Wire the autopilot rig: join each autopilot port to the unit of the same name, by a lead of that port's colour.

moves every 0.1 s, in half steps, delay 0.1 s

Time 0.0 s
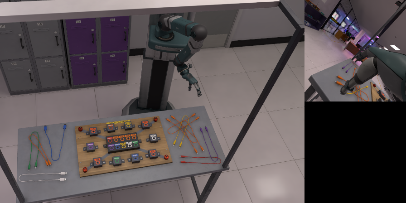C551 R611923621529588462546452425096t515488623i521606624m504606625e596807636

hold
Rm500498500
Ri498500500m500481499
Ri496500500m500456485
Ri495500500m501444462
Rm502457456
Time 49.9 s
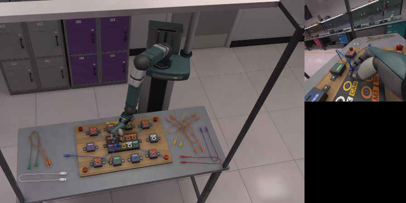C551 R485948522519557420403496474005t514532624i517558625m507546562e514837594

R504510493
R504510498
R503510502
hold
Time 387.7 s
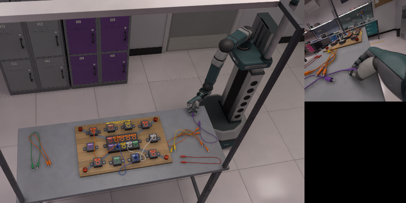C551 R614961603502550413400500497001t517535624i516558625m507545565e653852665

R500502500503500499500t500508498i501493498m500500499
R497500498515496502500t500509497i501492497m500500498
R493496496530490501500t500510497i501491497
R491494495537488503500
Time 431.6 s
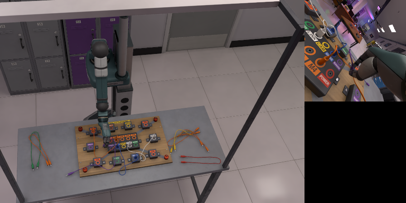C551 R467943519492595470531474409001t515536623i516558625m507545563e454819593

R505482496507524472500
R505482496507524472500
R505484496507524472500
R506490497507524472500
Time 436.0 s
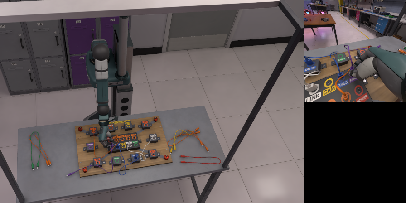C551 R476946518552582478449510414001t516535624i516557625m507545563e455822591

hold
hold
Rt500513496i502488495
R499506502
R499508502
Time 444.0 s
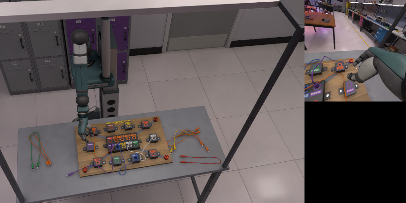C551 R442924513542589483458502409017t515525625i516569625m506544574e426805600

B551500500
B542500500
B528500500
B513500500
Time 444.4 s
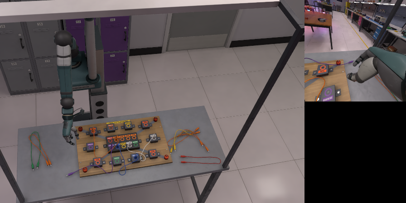C551 R422924508543589483458502409017t515525625i516569625m506544574e405805595

B512500500
B522500501
B532500502
B530500501
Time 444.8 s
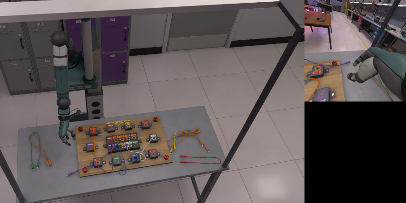C551 R417924506542589483458502409017t515525625i516569625m506544574e398805593

B517500501
hold
hold
hold
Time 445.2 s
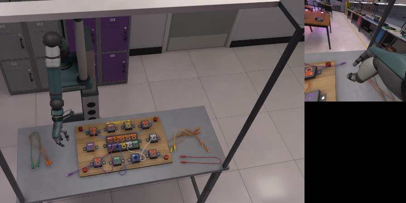C551 R411924505542589483459502409017t515525625i516569625m506544574e390805591

hold
hold
hold
hold
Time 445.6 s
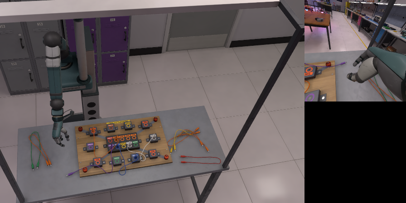C551 R410924505542589483459502409017t515525625i516569625m506544574e391805591

hold
hold
hold
R502502497500496504500
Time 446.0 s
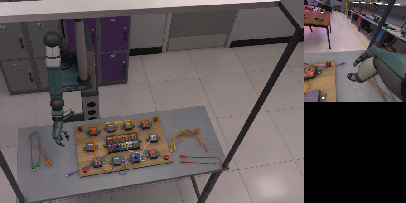C551 R410924505542589483459502409017t515525625i516569625m506544574e391805591

R504506489499490509500
R508510479499484513500
R510514471498478520500
R512516468498472524500
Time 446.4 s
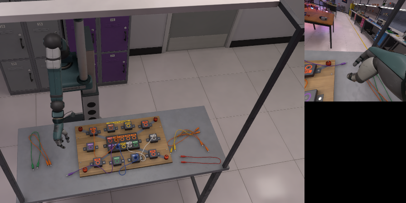C551 R411925502537592486467499406017t515525625i516569625m506544574e391807589

R512516463498470524500
R514516464498472524500
R513518466498472524500
R513518466498470524500
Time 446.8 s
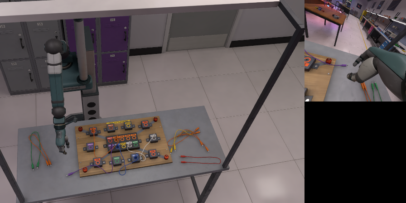C551 R414929494522597491488493401017t515525625i516569625m506544574e393812584

R513518466498470524500
R513518466498470524500
R515518467498470524500
R515516467496470523500
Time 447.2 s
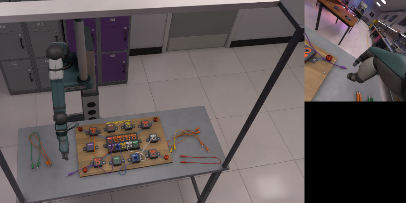C551 R416933487506600492511492401017t515525625i516569625m506544574e395818578

R512518468496470523500
R512520468496470523500
R514520469496470523500
R515522467496470523500
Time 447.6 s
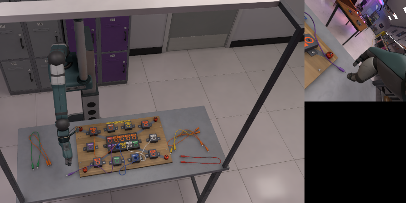C551 R418937480491599489534493406017t515525625i516569625m506544574e397824574

R514530469496472523500
R509548477497478517500
R505562487498486511500
R504554493
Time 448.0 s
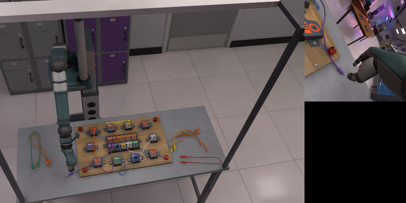C551 R420946474479597485551498414017t515525625i516569625m506544574e399833569

R501536498499498502500
R500516500
hold
hold
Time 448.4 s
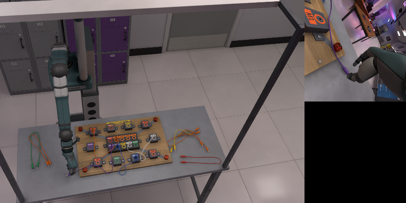C551 R420952473478596484552498415017t515525625i516569625m506544574e400839566

hold
R501516498503508495500t500504499i500499500
R500532496506516490500t500508498i500495499m500500499
R499536497506514490500t500506500i500496500m500500501
R498528499
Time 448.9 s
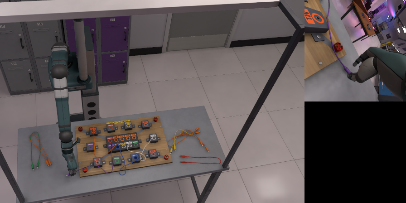C551 R420956473481597487548498412013t515528624i516568625m506544574e400842565

R500518500i500498501m500500501
R500510500t500501500i500496500
R500506500t500503499i500496499m500500499
R499506502t499500500i500499500
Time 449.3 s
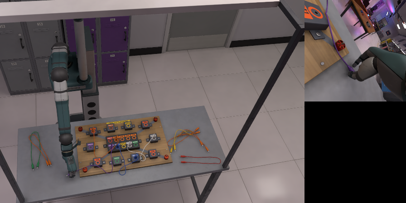C551 R420960473482598489545498411008t515531624i516564626m506544575e400846564

Rt500504499i500497499
Rt501508498i501493498m500500497
Rt501511497i501490497
Rm500500497
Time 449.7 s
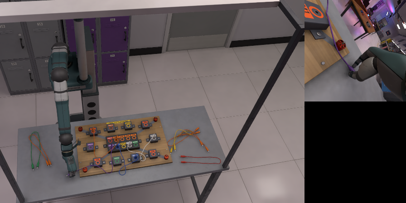C551 R420960473482598489545498411003t515534624i516560624m506544573e400846563

Rm500500497
Rt501508498i501493498m500500497
Rm500500497
Rt501509498m500500497
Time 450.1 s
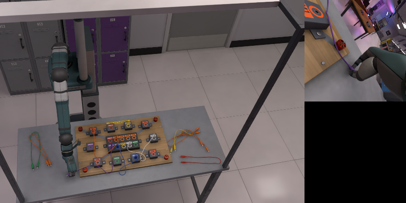C551 R420960473482598489545498411000t515535623i516558624m507544569e400846563

Ri501493498m500500497
R500504500499498502500
R498502496495490509500i501492497m500500497
R495502493489480515500
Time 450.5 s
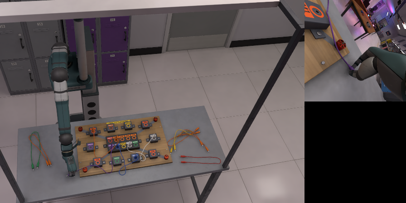C551 R420960473481598488547498412000t515536624i516558624m507544566e400846563

R493500491484476519500
R493500491483474520500t501509497i501491497m500501498
R493502489481474521500
R492504490481476521500t501508498i501493498
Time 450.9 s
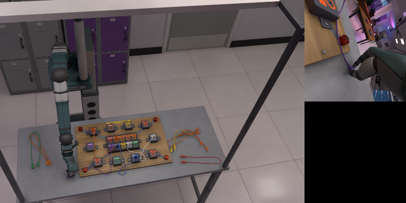C551 R418960470472592474562496421000t515536624i516558624m507545563e400846563

R492504490479478520500t501504499i501496499
R490504489477480519500t501505499i501495499m500500501
R491506488476482518500t501506498i501493498
R491508488474482520500t501508498i501492498
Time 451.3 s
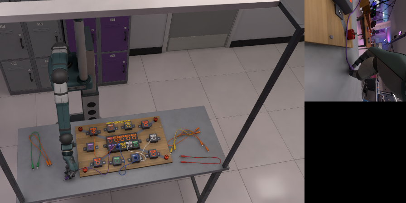C551 R416960467464582455574495432001t515536624i516558625m507545563e400848563

R491508488473484519500t501509497i501491497
R490510485471486518500t502509497
R490510485471488518500t502510497i502489496m500500499
R492510486473490519500
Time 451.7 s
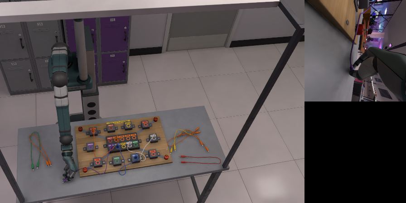C551 R414961464460566436581493442000t514536623i516558625m507545563e400852562

R493510491484494511500
R498506496493498505500
hold
R500506500500500500500
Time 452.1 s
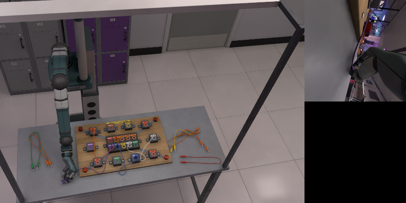C551 R413961462459555428584493447000t514536624i516558625m507545562e400857561

hold
Rt503508498i501492498
Rt501503499i500497499
Rt500499500i500501500
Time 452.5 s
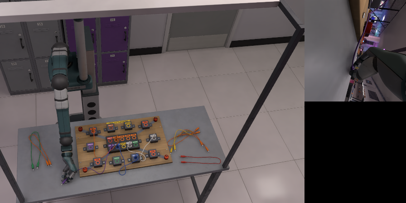C551 R413961462459555428584493447000t513536624i516558625m507545562e400857561

R500504500t500497500i500502500
Ri500502500
hold
hold
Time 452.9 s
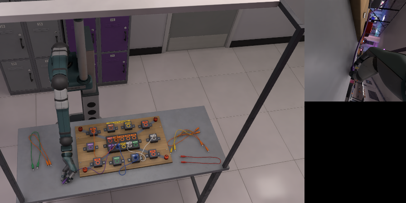C551 R413961462459555428584493447004t513533624i516559625m507545562e400857560

Rt501500500
hold
Ri500502500
hold
Rt503503501i500499501m499499511
Rt502503501i500499501m499499512
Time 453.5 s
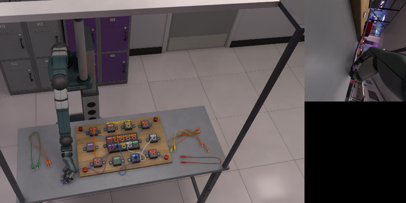C551 R413961462459555428584493447004t513534624i516560624m507545562e400857560

Rt502503501i500498501
Rt502505500i500495500m500500504
Rt502504499i500496499
Rt503509497i501492497m500500497
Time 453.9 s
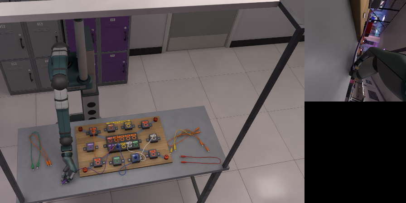C551 R413961462459555428584493447001t513535625i516559626m506544574e400857561

Rt503512495i502489495m500500497
Rt503512496m500500497
Rt503512496i502488496m500500497
Rm500500497
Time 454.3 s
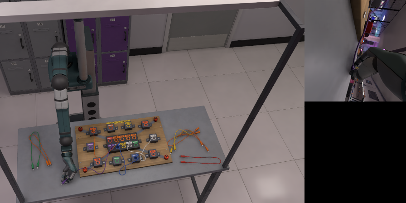C551 R413961462459555428584493447000t513537624i516558625m506544571e400857560

Rm500500497
R501500503
R504480509503502495500t503513496i502488496m500500497
R505454519504504489500t503511497i502489497m500500497
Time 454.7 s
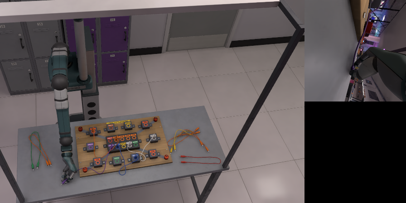C551 R413961462459556428584493446000t513536624i516558625m506544568e400857561

R508432535507508481500t502507498i501493498m500500497
R507426551511512474500i501494498m500500497
R509436552512514468500t501508498i501493498m500501498
R508452546513516466500t501510497i501491497m500501498
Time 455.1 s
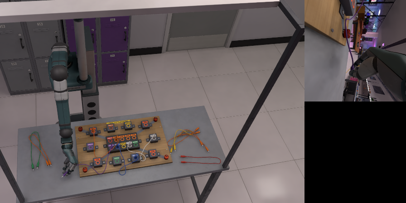C551 R415948470464565434579483441000t514536624i516558625m506544564e400843565

R504468537512516468500t502511497i502490497
R502476532512516468500t502512496i502488496
R502482529514518469500t502508498i501492498
R500484528514518469500t501506498i500494498
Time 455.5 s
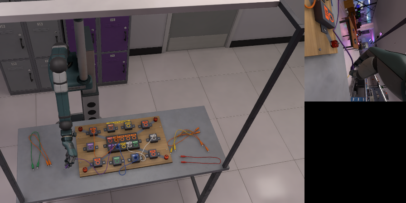C551 R417942478474578444566472430000t514536624i517558626m506545563e399832570

R500486528511518469500m500499501
R501488526511518469500
R499488525511518469500
R498490527511520469500
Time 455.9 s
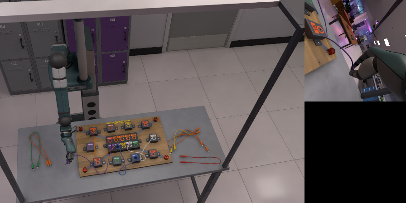C551 R417940485486588454548465420001t513536624i516558625m506544564e399826573

R500490528513520470500
R503492527513520470500
R505492526511520469500
R509494528511520469500
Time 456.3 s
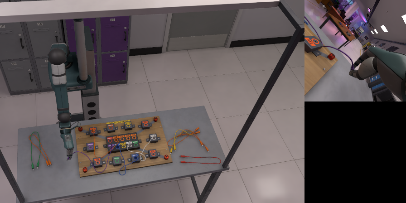C551 R418938491500593463528464411000t513536624i516558625m506544564e398822576

R511492529513518470500
R512496530513518470500
R513496529511520469500
R515498530513520470500
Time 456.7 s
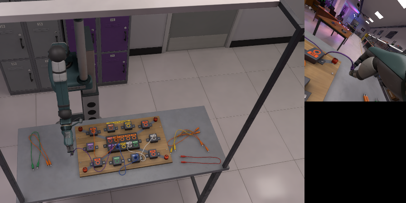C551 R421937497517594470508468406000t513536624i516558625m506544564e398819578

R517498531513518470500
R519498534513518470500
R523500536513518470500
R529502538513518470500
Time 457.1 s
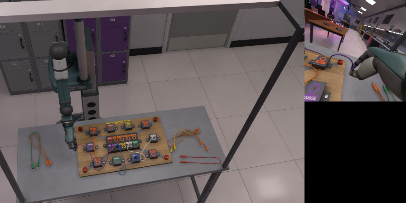C551 R425936504533591475488477403000t513536624i516558625m506544564e399816580

R547504542514514471500
R565508547514508471500
R568516542511504477500
R561522531509500484500t501507498m500500501
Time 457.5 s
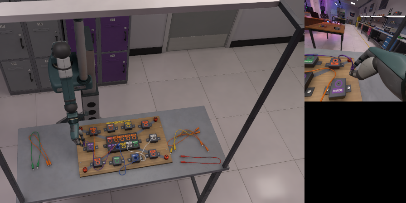C551 R436937513549585480476491403000t513536624i516558625m506544564e403815583

R537524512505500491500
R513520501
R502510497
hold
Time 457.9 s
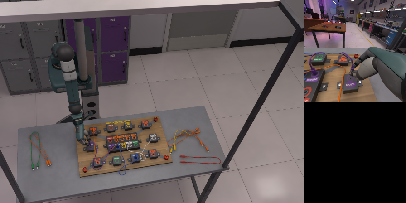C551 R443942515554582482476495403000t513536624i516558625m506544565e408819581

hold
hold
R500504504503500499500
R502510508504502498500i501493498
R504514509504502498500
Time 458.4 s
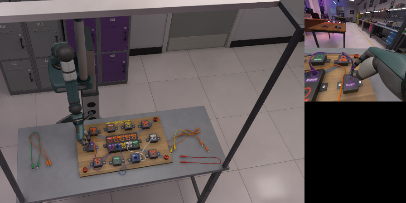C551 R443942515554582482475495403000t513536624i516558625m506544565e408819581

R502512508m500500499
R501510505503500499500t501508498
R501508503
R500506500
